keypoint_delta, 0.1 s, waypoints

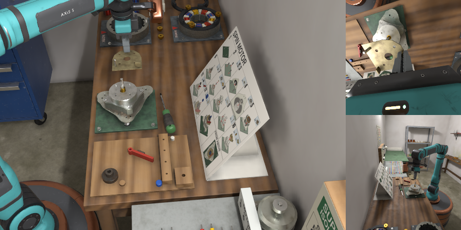R -163 773 1042, 0 100 0, -9 0 100, 4. Camera 1801, -1 73 69, 100 1 0

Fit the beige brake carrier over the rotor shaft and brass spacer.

R480520481500500502500500493
